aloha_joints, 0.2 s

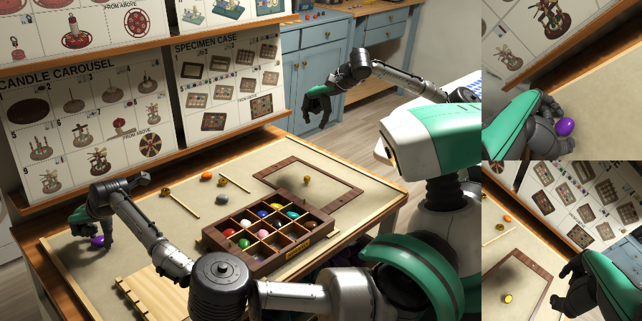R joints 140 56 -86 105 85 -87 49, 580 -202 184, 2 1 -100, 100 0 2, 19, tips 15 23 124, 15 71 125, 6 43 74, -9 40 66, -21 39 59. L joints 124 53 -99 60 88 -57 14, 744 425 26, 2 -1 -100, -100 -9 -1, 27, tips 15 -17 124, 15 -76 126, 6 -43 74, -10 -40 66, -21 -39 60. Torso joints 82. Base. Camera -51 763 709, 60 -62 -50, -72 -70 1
[2.160, 0.932, -1.726, 1.048, 1.534, -1.003, 0.244, 0.29, 0.015, -0.017, 0.124, 0.015, -0.076, 0.126, 0.006, -0.043, 0.074, -0.010, -0.040, 0.066, -0.021, -0.039, 0.060, 2.449, 0.981, -1.503, 1.840, 1.475, -1.526, 0.861, 0.20, 0.015, 0.023, 0.124, 0.015, 0.071, 0.125, 0.006, 0.043, 0.074, -0.009, 0.040, 0.066, -0.021, 0.039, 0.059, 0.082, 0.000, 0.000, 0.000]

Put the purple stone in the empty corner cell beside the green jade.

[2.160, 0.938, -1.727, 1.057, 1.532, -1.002, 0.248, 0.21, 0.015, -0.023, 0.124, 0.015, -0.071, 0.126, 0.006, -0.043, 0.074, -0.010, -0.041, 0.065, -0.021, -0.039, 0.060, 2.449, 0.981, -1.503, 1.840, 1.476, -1.527, 0.861, 0.20, 0.015, 0.023, 0.124, 0.015, 0.071, 0.125, 0.006, 0.043, 0.074, -0.009, 0.040, 0.065, -0.021, 0.039, 0.059, 0.082, 0.000, 0.000, 0.000]
